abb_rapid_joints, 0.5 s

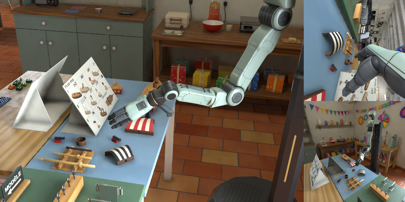R joints -50 22 87 -22 -54 -37, 609 471 138, 72 -21 -66, 29 96 1, 115, tips 19 -13 148, 27 125 149, 5 126 150, -16 126 145. Torso joints 634. Base. Camera -133 1693 963, 39 -80 -45, -89 -45 1
MoveAbsJ [-49.5,22.2,86.8,-22.4,-54.3,-36.8], vmax, fine, tool0;
g_MoveTo 115.2;
Set_thumb [19.4,-12.9,147.5];
Set_index [27.3,125.2,149.1];
Set_middle [5.2,125.8,149.8];
Set_ring [-16.2,126.2,145.4];
Set_torso [634.4];
Set_base [0.0,0.0,0.0];

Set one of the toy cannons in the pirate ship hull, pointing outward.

MoveAbsJ [-50.9,21.2,86.0,-22.8,-51.1,-38.8], vmax, fine, tool0;
Set_thumb [19.3,-12.8,147.6];
Set_index [27.3,125.1,149.1];
Set_middle [5.1,125.7,149.9];
Set_ring [-16.3,126.1,145.5];
